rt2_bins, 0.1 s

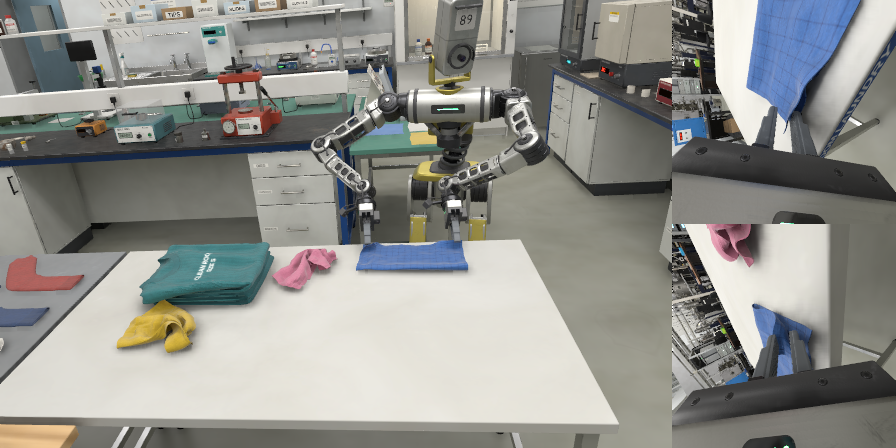R 516 -224 827, 79 18 -59, -57 -13 -81, 17. L 467 57 827, 79 18 -59, -57 -13 -81, 20. Base. Camera 1900 124 1571, -86 -28 -42, -27 96 -8

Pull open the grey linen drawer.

0 128 128 128 128 128 128 215 128 128 128 128 128 128 206 128 128 128
